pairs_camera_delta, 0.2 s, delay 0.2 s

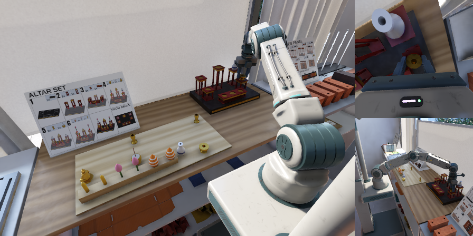R 405 -265 1089, 4 70 71, 99 -10 4, 41. Base. Camera 587, -6 -80 -60

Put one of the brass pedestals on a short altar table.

position x=+1 y=+0 z=+0 grip=+15 | base forward=+0 left=+0 turn_left=+0.0
